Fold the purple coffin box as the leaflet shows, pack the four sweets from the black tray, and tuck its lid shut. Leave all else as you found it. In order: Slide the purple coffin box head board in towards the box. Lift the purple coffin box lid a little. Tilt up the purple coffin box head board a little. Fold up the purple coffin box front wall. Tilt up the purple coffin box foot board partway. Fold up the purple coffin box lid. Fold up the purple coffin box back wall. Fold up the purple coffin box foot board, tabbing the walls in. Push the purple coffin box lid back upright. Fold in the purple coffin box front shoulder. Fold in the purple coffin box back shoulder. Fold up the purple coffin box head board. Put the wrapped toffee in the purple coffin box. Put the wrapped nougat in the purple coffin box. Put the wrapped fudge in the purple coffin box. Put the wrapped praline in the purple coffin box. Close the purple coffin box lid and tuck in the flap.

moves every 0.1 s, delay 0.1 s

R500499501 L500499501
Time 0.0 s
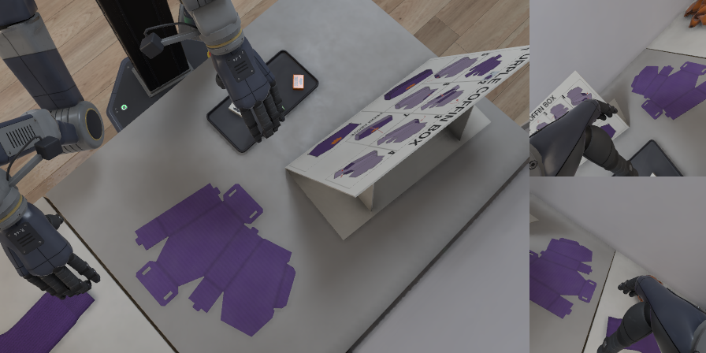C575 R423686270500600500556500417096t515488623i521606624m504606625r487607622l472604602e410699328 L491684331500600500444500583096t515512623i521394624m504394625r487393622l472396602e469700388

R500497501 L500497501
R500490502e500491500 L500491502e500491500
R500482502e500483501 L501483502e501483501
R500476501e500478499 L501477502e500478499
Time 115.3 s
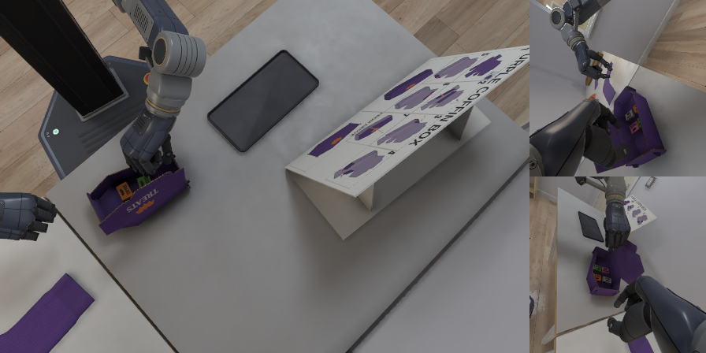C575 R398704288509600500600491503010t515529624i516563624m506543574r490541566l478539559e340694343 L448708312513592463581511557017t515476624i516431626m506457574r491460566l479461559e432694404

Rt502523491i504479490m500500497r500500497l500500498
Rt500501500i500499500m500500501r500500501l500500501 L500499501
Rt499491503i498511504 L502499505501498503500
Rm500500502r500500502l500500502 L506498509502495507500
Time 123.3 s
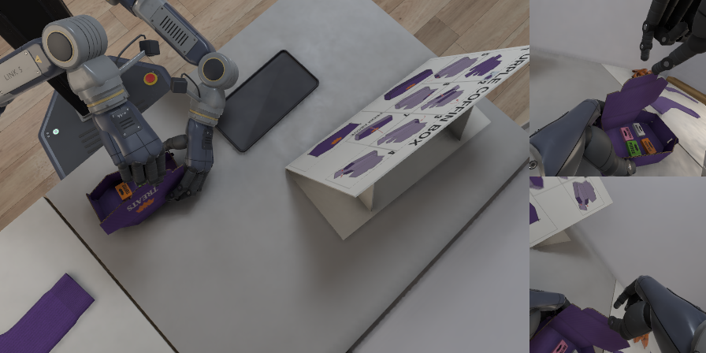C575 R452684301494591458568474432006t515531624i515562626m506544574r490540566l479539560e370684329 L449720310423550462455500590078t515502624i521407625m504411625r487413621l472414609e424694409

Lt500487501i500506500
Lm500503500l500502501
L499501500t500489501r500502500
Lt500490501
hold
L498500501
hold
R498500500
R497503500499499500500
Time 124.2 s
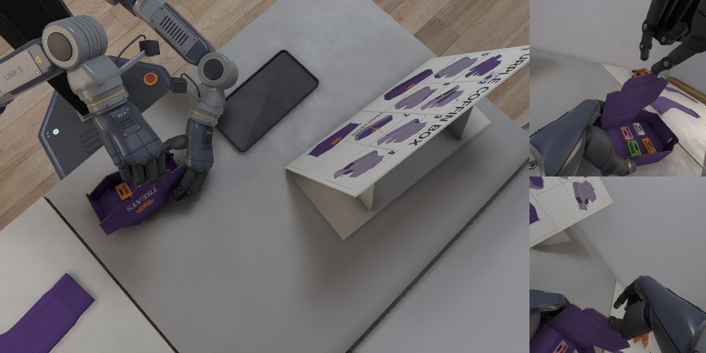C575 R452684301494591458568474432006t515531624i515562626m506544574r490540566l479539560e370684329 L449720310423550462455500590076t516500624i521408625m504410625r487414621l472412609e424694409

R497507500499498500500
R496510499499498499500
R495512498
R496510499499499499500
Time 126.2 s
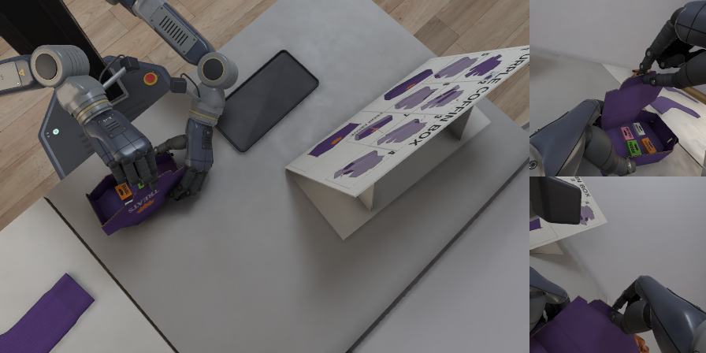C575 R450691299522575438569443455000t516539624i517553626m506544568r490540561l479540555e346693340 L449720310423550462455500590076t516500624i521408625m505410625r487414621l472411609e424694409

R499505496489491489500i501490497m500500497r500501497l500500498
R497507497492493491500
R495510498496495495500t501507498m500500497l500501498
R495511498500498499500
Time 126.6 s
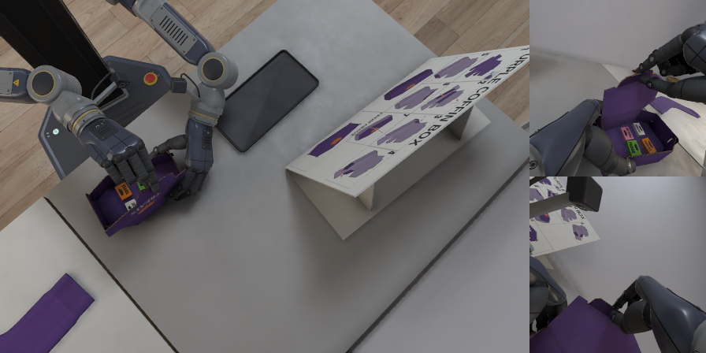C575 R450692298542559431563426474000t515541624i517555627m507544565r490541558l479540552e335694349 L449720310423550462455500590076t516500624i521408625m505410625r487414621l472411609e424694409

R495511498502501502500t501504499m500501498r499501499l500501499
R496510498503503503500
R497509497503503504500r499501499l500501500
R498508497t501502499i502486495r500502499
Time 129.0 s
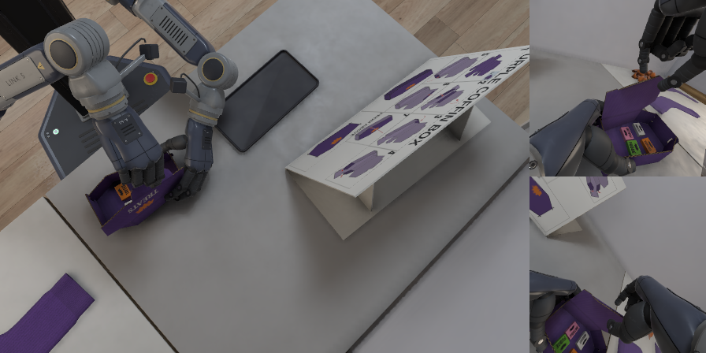C575 R449689302480594472569493428015t515526624i515569626m507543574r490540566l478539559e373682327 L449720310423550462456500590076t516500625i521408625m504410625r488414621l472410609e424694409

R497511497508505506500
R494511499505504503500
R493509500503503502500 Lt498490500m501503499r499501500l500502501
R494507501501502502500
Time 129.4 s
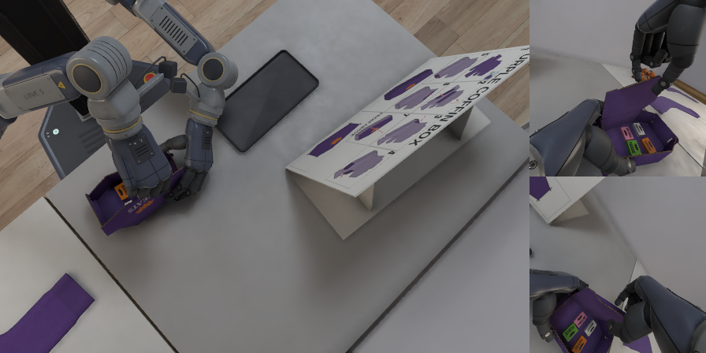C575 R448694301468594486563510423015t515526624i515569626m507543574r490540566l478539559e378678326 L449720310423550462456500590076t516500625i521408625m504410625r488414621l472410609e424694409

R496504501501501501500
hold
R499500500 Lm500502500l500501500
hold
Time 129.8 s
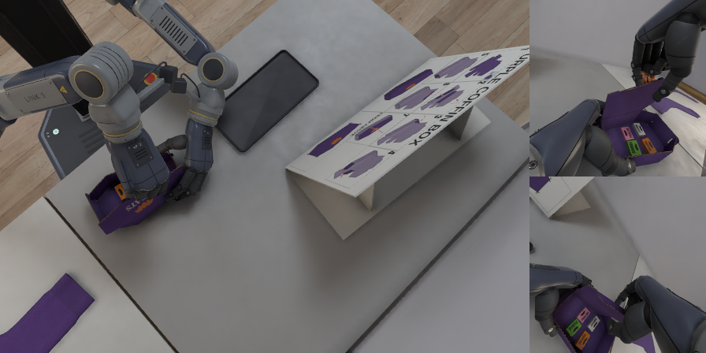C575 R447696301466594489561513422015t515526624i515569626m507543574r490540566l478539559e378679326 L449720310423550462456500590076t516500624i521408626m505411625r487414621l472410609e424694409

hold
Ll500499500
Lr501501500
Ll500501500
R498499500
hold
Lr500501500l499500500
Ll500499500
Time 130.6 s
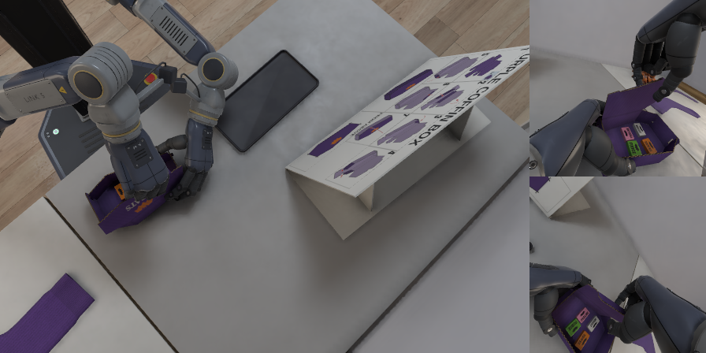C575 R446696301466594489561513422015t515526624i515569626m507543574r490540566l478539559e378679326 L449720310423550462456500590076t516501624i521409626m505411625r488414621l472410609e424694409

hold
R498500502500501500500 Ll500501500
R496500504500503499500 Ll500502501
R493500507500505499500 Ll500503501
R489501512500508499500 Ll500503501
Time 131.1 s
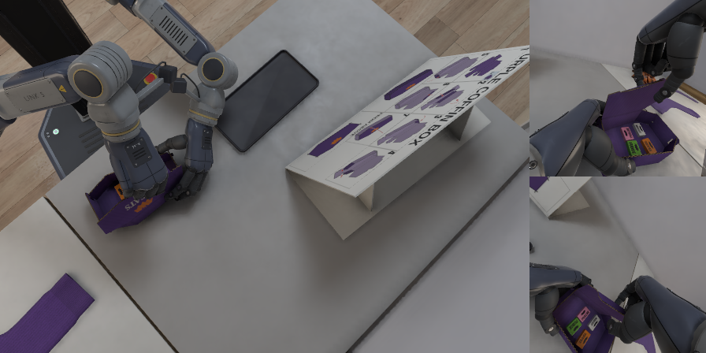C575 R446696302467594490560512421015t515526624i515569626m507543574r490540566l478539559e377679326 L449720310423550462455500590076t516500624i521408626m505411625r488414621l472410609e424694409

R487504514501510498500
R487505515503510497500 Ll500501500
R488507513505510497500
R489508511506509497500
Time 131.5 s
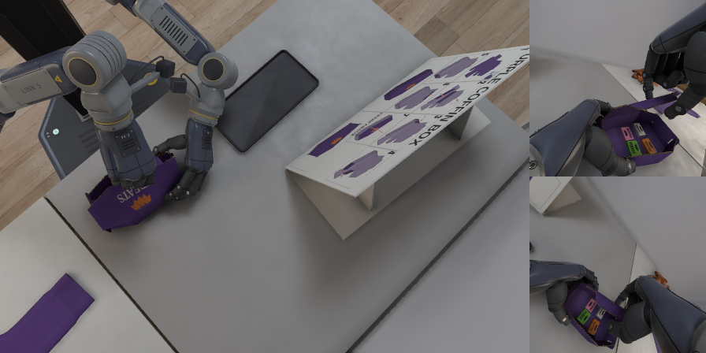C575 R441697307469595496548512413016t515526624i515569626m507543574r490540566l478539559e375682329 L449720310423550462455500590076t516500624i521409626m505411625r488414621l472411609e424694409

R491510509506507497500i500498499 Ll500503501
R493510506505506497500
R495508503504504498500i500497499
R497505501503502498500
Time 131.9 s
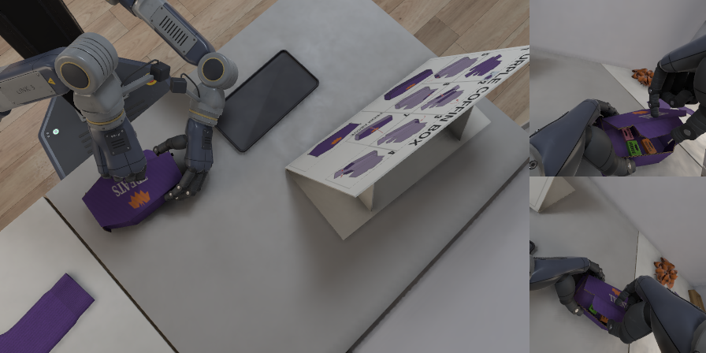C575 R438702312474596508539518410016t515526624i515569625m507543574r490540566l478539559e372684332 L449720310422550462455500590076t515500624i521409626m505411625r488414621l472411609e424694409

R498504500i500498500 Lt499490501l500501500
R498502500499500499500
R499501500496499498500
R499502500493499497500
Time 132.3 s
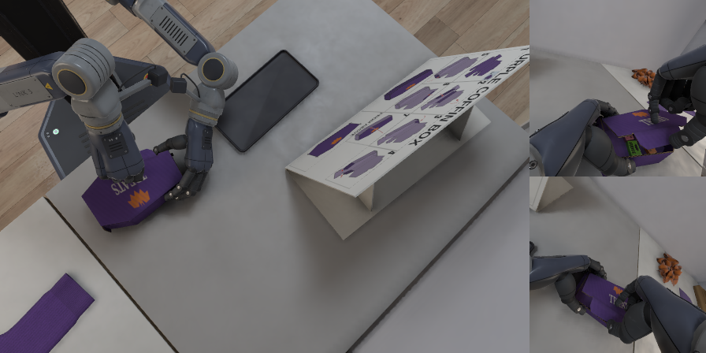C575 R437703312476597510537519409014t515526624i515567625m507543574r490540566l478539559e370685333 L449720310422550462456500590076t516500624i521409626m505411625r488414621l472411609e424694409

R498503500491499496500i500501500 Ll500502501
R498502501491498496500i500501501
R498503501490498496500
R499503501490498495500i500501500 Lr499501500l500501500
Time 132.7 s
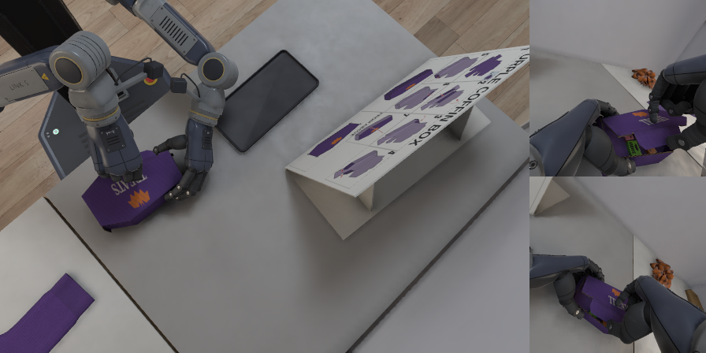C575 R437705311481598498540506409015t515525624i515567625m507543574r490540566l478539559e366687334 L449720310422550462456500590076t516500624i521409626m505411625r488414621l472410609e424694409

R499504500491498495500
R498506499492499495500
R498506498494500496500 Ll500502501
R499505498497500497500
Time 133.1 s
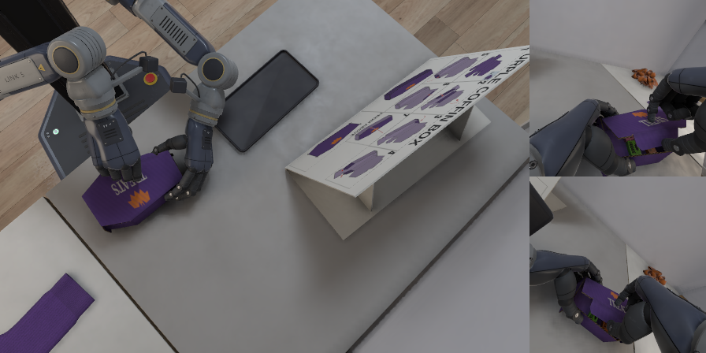C575 R437706311489598484542490410016t515524624i515568625m507543574r490540566l478539559e359690337 L449720310423550462456500590076t516500624i521408626m505410625r487414621l472411609e424694409

R500504497500501498500
R500504496502501499500 Ll501501500
R500504496503501500500t501503500
R500503497503501499500t501504500
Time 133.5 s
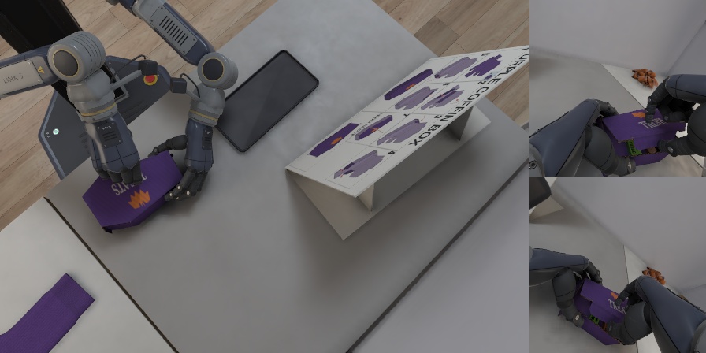C575 R437708310491598483541488410018t514523624i515568625m507543574r490540566l478539559e358691337 L449720310423550461455500589076t516500624i521408626m505410625r487414621l472410609e424694409

R500502498t501506499i500498500 Lr501502500l500499500
R499501499t501510498i500494499m500500498r500500498l501501499
Rm500500497r500500497l501501498 Ll500501500
Rt502511498i501493499m500500497l501501497
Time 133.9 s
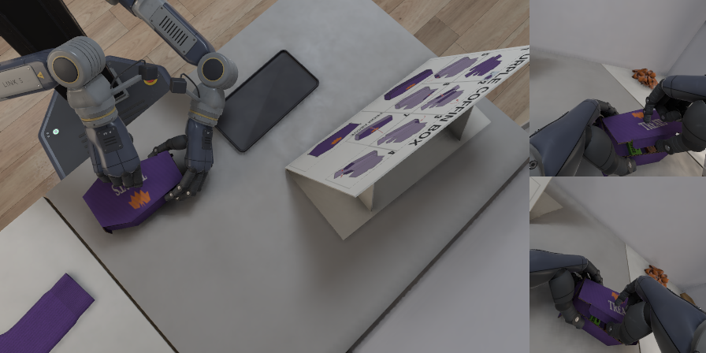C575 R437709309492599485540490409018t514522625i515568625m507543574r490540566l478539559e357691337 L449720310423550461455500589076t517500624i521408626m505410625r487414621l472409609e424694409

Rt502509499i501494499m500500497r500500497
Rm500500497r500500497l500500498 Lt497491500l501500500
Rt501507499i500496499m500500497r500500497l500500498
Rt501505499i500498499m500500497l500500498
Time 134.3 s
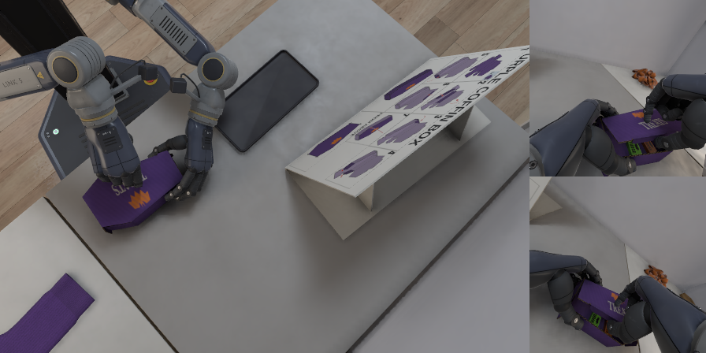C575 R437709308492599485540489409015t514525625i515566625m507543570r490540562l479540556e357691337 L449721310423550461455500589076t516500624i521408626m505410625r487414621l472410609e424694409

Rt501503499i500499500m500501498r500501498l500501499 Ll500502501
Rt501502499m500501500r500501500
R498502499500499500500i500499500m500500502r500501501l500500501
R498504498498499499500t501502500i500501500m500500503r500500502l500499502
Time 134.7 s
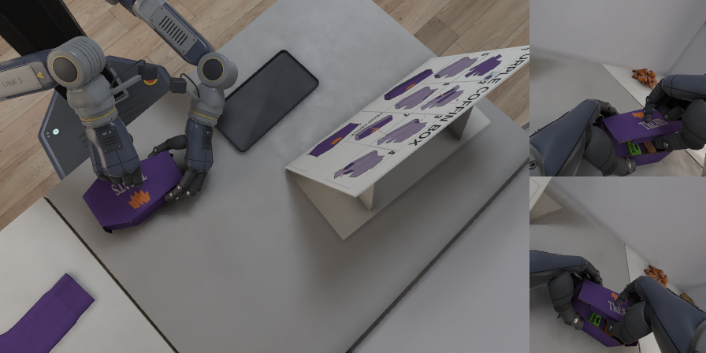C575 R437709309492599485540489409016t514524624i515567625m507544567r490541560l479540554e357691337 L449721310423550461455500589076t516500624i521408626m505410625r487414621l473410609e424694409

R497506500495499496500i500501500m499500503r500500502l500499502
R496508502494499494500t500506499i500499500
R495507503494500493500t500509498i500495499m500500499r499500500l501500500
R495506504496500494500t500511498i500494499m500500497r499501498l501501498
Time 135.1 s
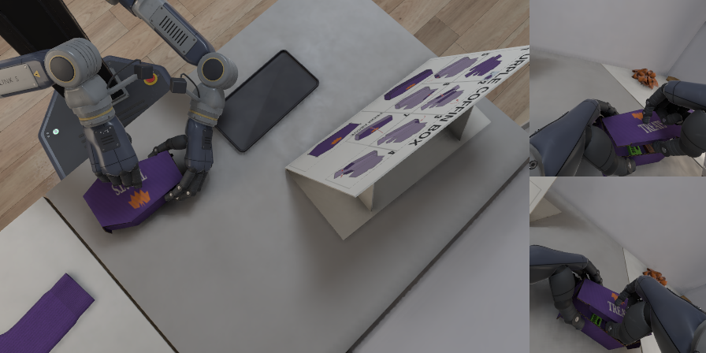C575 R437711308498598479541481411018t515522625i515567625m506544570r491541562l478540556e352692339 L449720310423550461455500589076t516500624i521408626m505410625r487414621l472410609e424694409

R496504504502500498500r500500497
R497502503507501501500i501492498m500500497l500501498
R497502501509501503500i501492498m500500497r500501497l500500498
R497503501510501503500t500506499i501493499l500501498 Lt498493500i500503500m500502500r500501500
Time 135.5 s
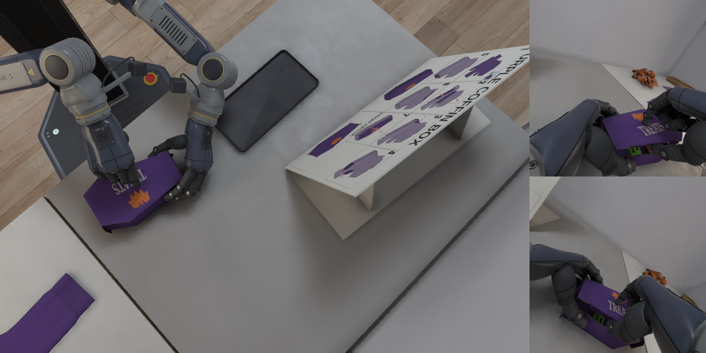C575 R436712310503598479540480410016t515526624i515570625m506544567r490541560l479541554e349693341 L449721310423550461455500589076t516500624i521408626m505410625r487414621l472410609e424694409

R498504500512501503500t500505499i501493499m500500499l500500499 Lt499498500i500501500m500501500l500501500
R498506498513501503500t500507499i501492499m500500501 Lt500501500i500499500m500499500r500499500l500499500
R498507497510501501500r500500501 Lt500502500i500497500m500497500r500497500l500498499
R499505497505500498500l501500501 Lt500502500l500499500
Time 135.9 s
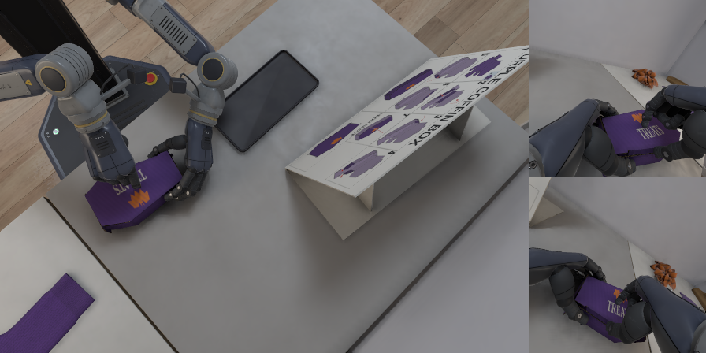C575 R436713310500600495539495408017t515524625i515568625m506544565r490542558l478541553e352692339 L449721310423550461455500589077t516501624i521407625m505410625r487413621l473410609e424694409

R500503498501500497500t500503499m500500501 Li500499500
R500504499499500498500t500502499i500500501m500500502r500499502l501500502 Li500501500l500499500
R500504499i500501500m500500503r500499502l500499502
Rt501502500m500500503r500499503l500499502
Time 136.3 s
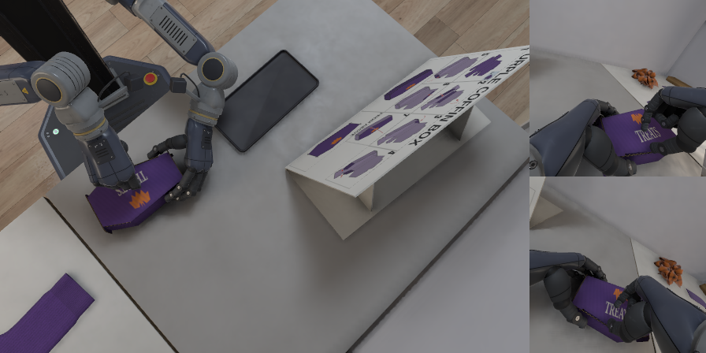C575 R436714309503600498539497408011t514527624i516563624m506544566r490542559l479541554e351692340 L449721310423550462455500590081t516503624i522406625m505407625r487411621l472408608e424694409

R499504500t501502500i500503501m500500503l500499502 Li500501500
R499504500500500500500m500500503r500500502l500500502
R499501500t501502500r500500502
R499498500m500500502
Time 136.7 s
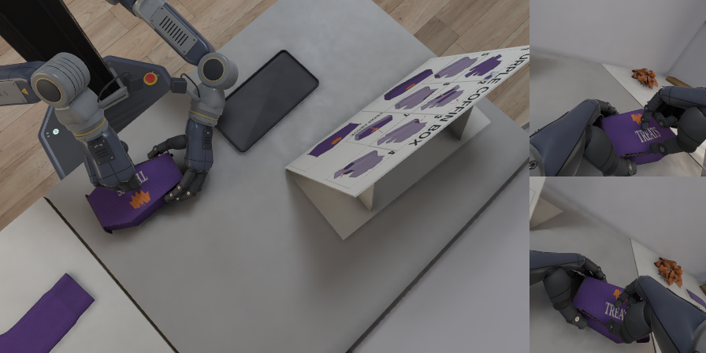C575 R436714308504600498539496408012t514526624i516563625m507543570r490541562l478540557e351692340 L449721310422550462455500590081t516503624i522406625m505407625r487411621l473408608e424694409

R498490500l501500501
R495483499500499500500i499502500r500500501
R487481495500496500500t500498500i499503500m500500502r500500502l500499502
R477481489500494500500l500500502
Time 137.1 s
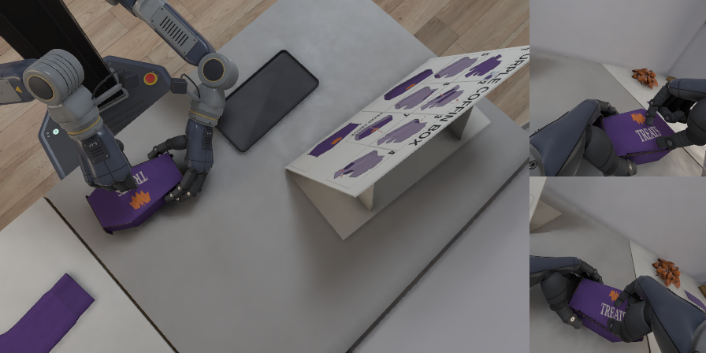C575 R435709308503600498540497408012t515528624i515566625m507543572r490541564l479540558e351692339 L449721310422550462455500590081t516503624i522406625m505407625r487411621l473408608e424694409

R477486488500494501500m500500502 Lt499499500
R488494494r500499501l500500501 Li500501500
hold
hold
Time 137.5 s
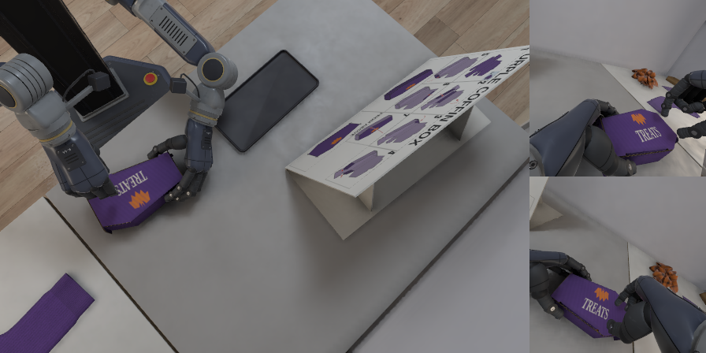C575 R428704304503600498546497411015t515526624i515568626m507543574r490540566l479539560e347693341 L449721310422550462455500590080t516502624i522407625m505407625r487411621l473408608e424694409

R489495495500497500500 Li500501501
R476491488501494500500 L500500501
R468488483501492501500 Li500501500
R464486481500490501500 Lt500501500
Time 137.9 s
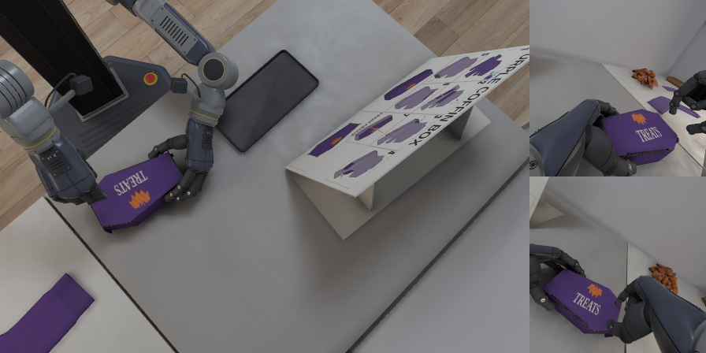C575 R421702300502600499551498414015t515526624i515568626m507543574r490540566l478539560e344693343 L449721310422550462455500590080t516502624i522407626m505407625r487411621l473408608e424694409

R463486480500490501500
R464487481500491502500
R470489484500492501500
R477491488500494501500 Lt500499500
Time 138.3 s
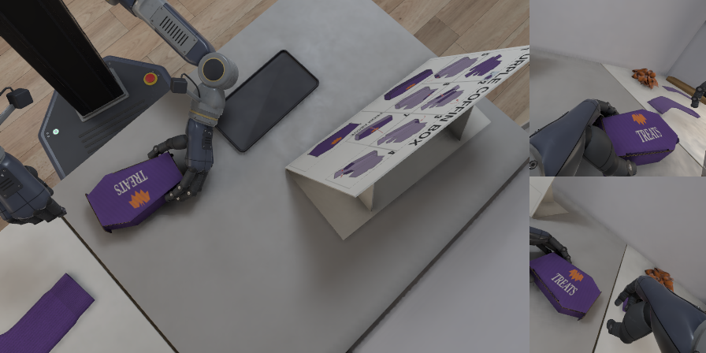C575 R405696291501600500563499423015t515526624i515568626m507543574r490540566l478539560e340694347 L449721310422550462455500590081t516503624i522407625m505407625r487411621l473408608e424694409

R484494492500496501500
R490496496 Li499500500
R495498498500499500500
R499499500
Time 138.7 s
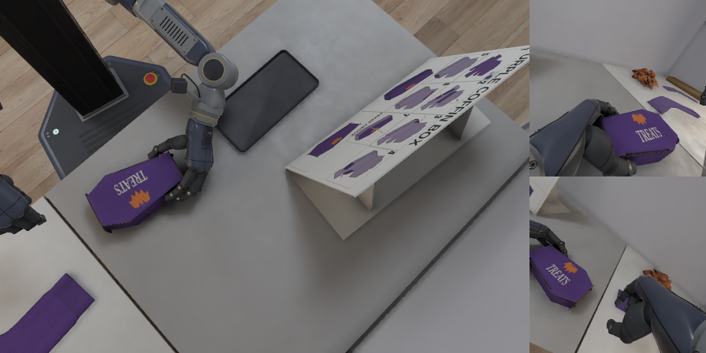C575 R399694288500600500567500426015t515526624i515568626m507543574r490540566l478539560e340694347 L449721310422550462455500590080t516503624i521407625m505407625r487411621l473408608e424694409

hold
Li501500500
Lt499500501
hold
Lt499507500i500493500m500491500r500489500l499492496
Lt499512497i500490499m500486500r500486500l500491496
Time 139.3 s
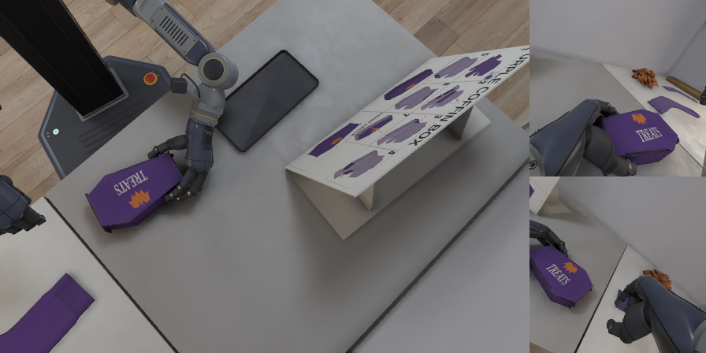C575 R399694288500600500568500426015t515526624i515568626m507543574r490540566l478539560e340694346 L449721310422550462455500590082t516504624i522406625m505407625r487411621l473407608e424694409

Lt499511496l500491495
Lt499507497i500494499m499494500r500493500l500493496
Lt500501500r500495500l499495497
Lt500498502
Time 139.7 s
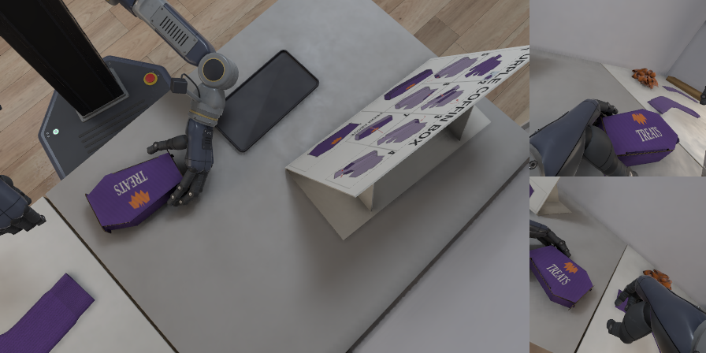C575 R399694288500600500568500426015t515526624i515568626m507543574r490540566l478539560e340694346 L449721310422550462456500590096t515515621i522395624m504394625r487396622l473400604e424694409

hold
hold
hold
hold
L501499502
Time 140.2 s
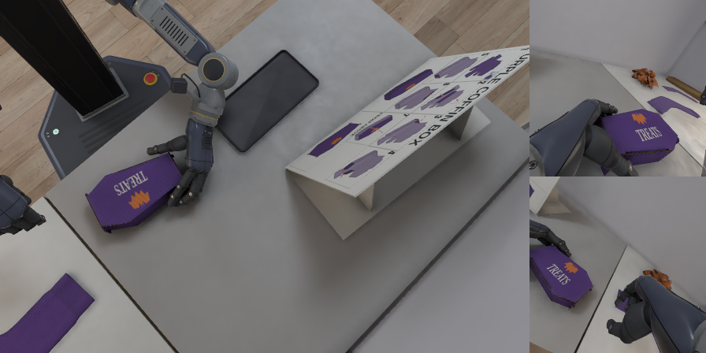C575 R399694288500600500568500426015t515526624i515568626m507543574r490540566l478539560e340694346 L449721310422550462456500590096t515513623i522394624m504394625r487393622l473399604e424694409

L503498503
L508496506
L513494509
L517492512500500499500
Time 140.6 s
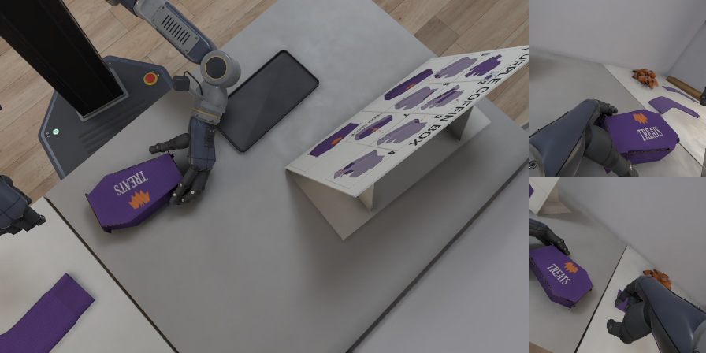C575 R399694288500600500568500426015t515526624i515568626m507543574r490540566l478539560e340694346 L450720311422550462456500590096t515513623i522394624m504394625r487393622l473398604e424694408

L520488514501500497500
L519480517504501492500
L516472520508501485500
L512465521510501479500
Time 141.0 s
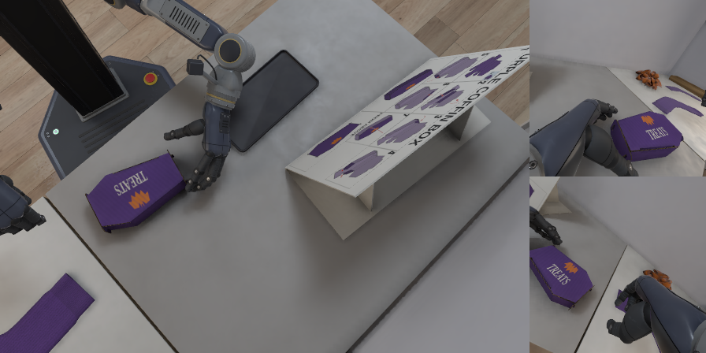C575 R399694288500600500568500426015t515526624i515568626m507543574r490540566l478539560e340694346 L460714318426556463456500590096t515513623i522394624m504394625r487393622l473398604e426694407

L510462521511501476500
L508465519511500478500
L506471515509500482500
L504479511507501486500
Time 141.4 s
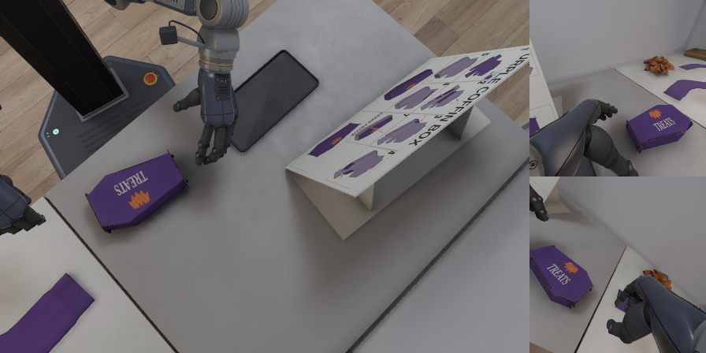C575 R399693288500600500568500426015t515526624i515568626m507543574r490540566l478539560e340694346 L466700327449582475456500590096t515513623i522394624m504394625r487393622l473398604e427694406

L502487507504501491500
L501493504502501496500
L500497502
hold
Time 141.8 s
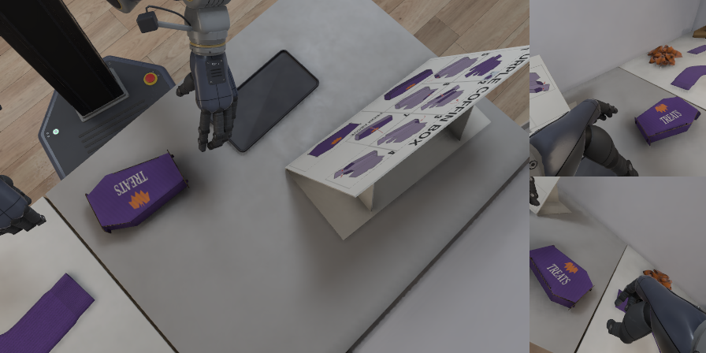C575 R399694288500600500568500426015t515526624i515568626m507543574r490540566l478539560e340694346 L468694331462590481456500590096t515513623i522394624m504394625r487393622l472398603e430694404

hold
hold
hold
hold
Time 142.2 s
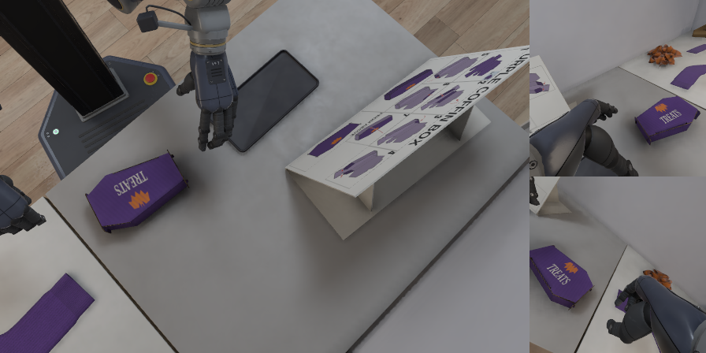C575 R399694288500600500568500426015t515526624i515568626m507543574r490540566l478539560e340694346 L468694331461590482457500590096t515513623i522394624m504394625r487393622l472398603e430694404

hold
hold
hold
hold
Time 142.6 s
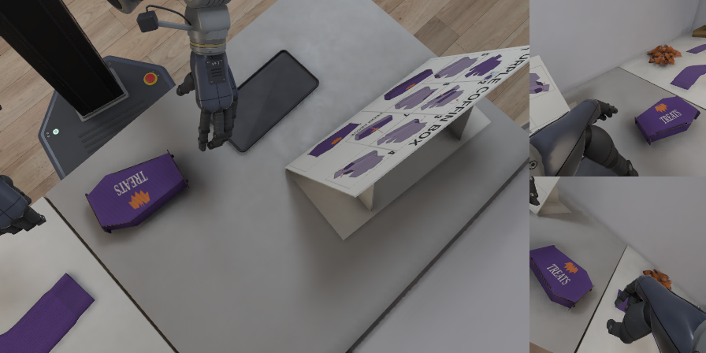C575 R399694288500600500568500426015t515526624i515568626m507543574r490540566l478539560e340694346 L468694331461590482457500590096t515513623i522394624m504394625r487393622l472398603e430694404

done
